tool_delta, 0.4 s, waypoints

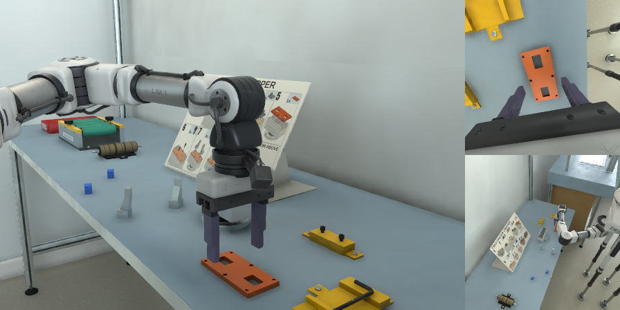R 6 295 620, 0 100 0, -81 0 -58, 73. Base. Camera 1141, 0 24 97, 100 0 0

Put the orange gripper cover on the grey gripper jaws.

R506499532499499500500 B500500500
